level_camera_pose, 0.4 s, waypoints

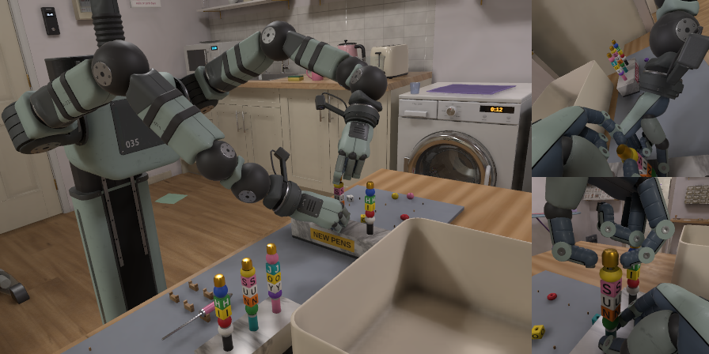R 116 344 724, 46 67 59, 79 -1 -61, 2, tips 13 28 104, 13 48 105, 6 38 53, -8 36 47. L 116 268 724, -26 96 5, 18 -1 98, 9, tips 16 -23 91, 19 -52 92, 6 -37 54, -8 -35 49. Base. Camera 410, -3 32 95, 100 8 0
R529586431546567559579499439002t500500500i500500500m500500500r500500500 L529567431474596505518499598009t500500500i500500500m500500500r500500500 B500500500

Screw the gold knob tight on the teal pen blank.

R529586431546567559579499439000t501505499i501495499m500499502r500499501 L529567431474596505518499598017t499504500i497492499m500500507r500501506 B500500499
